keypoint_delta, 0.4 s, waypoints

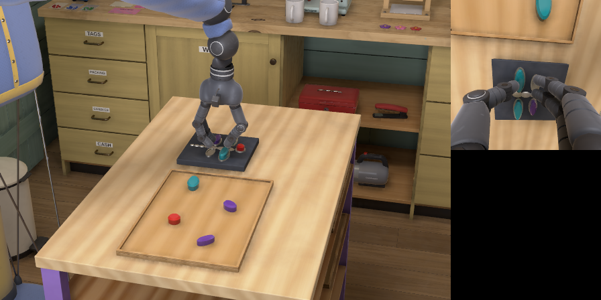R -25 863 1769, -5 100 2, -97 -5 24, 25, tips 0 -24 176, 15 23 178, -15 23 178. Base. Camera 930, 0 45 89, 100 1 0

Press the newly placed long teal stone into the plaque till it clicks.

R493513503495501499487497502t500499500i500500500m500500500
